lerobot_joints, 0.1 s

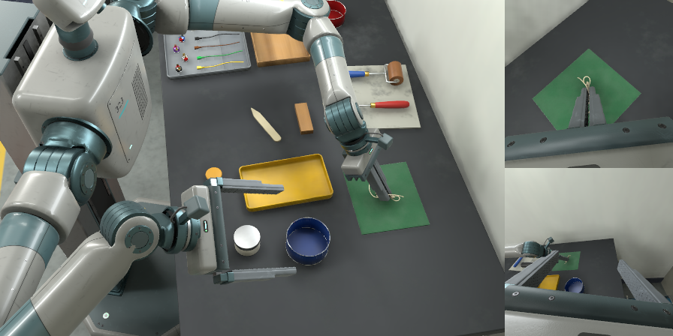R joints 6 97 27 142 -93 52 57, 498 -309 379, 78 39 -49, 28 -91 -29, 128. L joints 77 23 -85 99 -129 74 60, 718 16 30, 50 -17 -85, -31 -95 0, 4. Torso joints 684. Camera 541 -743 1191, -11 56 -82, 99 17 -2
{"right_j1.pos": 5.7, "right_j2.pos": 96.8, "right_j3.pos": 27.4, "right_j4.pos": 141.5, "right_j5.pos": -92.8, "right_j6.pos": 52.1, "right_j7.pos": 57.3, "right_grip.pos": 100, "left_j1.pos": 77.0, "left_j2.pos": 23.1, "left_j3.pos": -85.2, "left_j4.pos": 98.8, "left_j5.pos": -129.3, "left_j6.pos": 74.4, "left_j7.pos": 60.2, "left_grip.pos": 3, "t1.pos": 684.0}

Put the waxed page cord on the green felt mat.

{"right_j1.pos": 5.7, "right_j2.pos": 96.8, "right_j3.pos": 27.4, "right_j4.pos": 141.5, "right_j5.pos": -92.8, "right_j6.pos": 52.1, "right_j7.pos": 57.3, "right_grip.pos": 100, "left_j1.pos": 76.5, "left_j2.pos": 23.0, "left_j3.pos": -85.4, "left_j4.pos": 98.6, "left_j5.pos": -129.9, "left_j6.pos": 74.0, "left_j7.pos": 60.3, "left_grip.pos": 0, "t1.pos": 684.0}
